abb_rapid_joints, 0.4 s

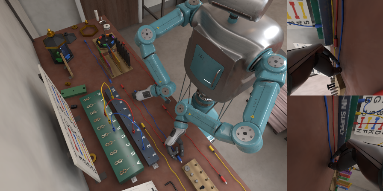R joints 95 2 -124 95 50 -107 87, 480 -143 14, -2 -76 -65, 100 -5 3, 10, tips 15 29 125, 15 65 125, 6 44 74. L joints 83 34 -111 110 19 -106 66, 499 272 13, 6 76 -64, -100 5 -3, 11, tips 15 -29 124, 15 -64 125, 6 -44 75. Torso joints 289. Base. Camera 753 401 890, -28 -48 -83, -85 52 -2
T_ROB_R: MoveAbsJ [95.1,2.4,-124.3,94.7,49.8,-107.2,87.0], vmax, fine, tool0;
T_ROB_R: g_MoveTo 9.8;
T_ROB_R: Set_thumb [15.0,29.3,124.6];
T_ROB_R: Set_index [15.4,64.6,125.3];
T_ROB_R: Set_middle [6.0,43.7,74.3];
T_ROB_L: MoveAbsJ [83.5,33.8,-110.7,109.7,19.4,-105.8,65.7], vmax, fine, tool0;
T_ROB_L: g_MoveTo 10.6;
T_ROB_L: Set_thumb [14.9,-28.6,124.1];
T_ROB_L: Set_index [15.3,-64.4,125.3];
T_ROB_L: Set_middle [6.3,-44.1,74.5];
Set_torso [289.4];
Set_base [0.0,0.0,0.0];

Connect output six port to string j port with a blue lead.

T_ROB_R: MoveAbsJ [94.9,2.4,-124.4,94.5,49.6,-107.1,87.0], vmax, fine, tool0;
T_ROB_R: g_MoveTo 1.9;
T_ROB_R: Set_thumb [15.2,35.5,124.5];
T_ROB_R: Set_index [15.4,60.6,125.3];
T_ROB_R: Set_middle [5.9,43.5,73.8];
T_ROB_L: MoveAbsJ [83.3,33.8,-110.8,109.4,19.2,-105.6,65.8], vmax, fine, tool0;
T_ROB_L: g_MoveTo 4.1;
T_ROB_L: Set_thumb [14.9,-32.8,124.1];
T_ROB_L: Set_index [15.3,-59.4,125.3];
T_ROB_L: Set_middle [6.2,-44.1,75.1];
Set_base [0.1,0.0,0.0];
